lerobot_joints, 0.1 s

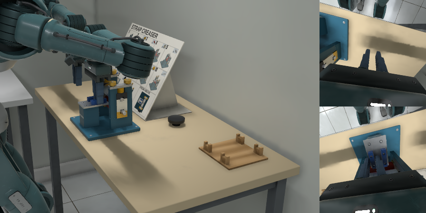R joints 73 36 -88 129 -106 93 -88, 308 -96 106, 0 -1 -100, 0 100 -1, 18. L joints 79 40 -94 130 -103 87 -90, 308 116 105, -1 1 -100, 0 100 1, 18. Torso joints 429. Base. Camera -147 -1340 576, 45 82 -35, 88 -48 1
{"right_j1.pos": 72.7, "right_j2.pos": 36.1, "right_j3.pos": -87.9, "right_j4.pos": 128.9, "right_j5.pos": -105.9, "right_j6.pos": 92.8, "right_j7.pos": -88.0, "right_grip.pos": 16, "left_j1.pos": 78.6, "left_j2.pos": 40.2, "left_j3.pos": -93.9, "left_j4.pos": 130.0, "left_j5.pos": -103.0, "left_j6.pos": 87.5, "left_j7.pos": -89.6, "left_grip.pos": 16, "t1.pos": 428.8, "forward.pos": 0.0, "left.pos": 0.0, "turn_left.pos": 0.0}

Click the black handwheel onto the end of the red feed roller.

{"right_j1.pos": 73.5, "right_j2.pos": 36.1, "right_j3.pos": -87.1, "right_j4.pos": 129.3, "right_j5.pos": -104.6, "right_j6.pos": 93.4, "right_j7.pos": -87.7, "right_grip.pos": 23, "left_j1.pos": 78.6, "left_j2.pos": 40.2, "left_j3.pos": -93.9, "left_j4.pos": 130.0, "left_j5.pos": -103.1, "left_j6.pos": 87.4, "left_j7.pos": -89.6, "left_grip.pos": 16, "t1.pos": 428.9, "forward.pos": 0.0, "left.pos": 0.0, "turn_left.pos": 0.0}
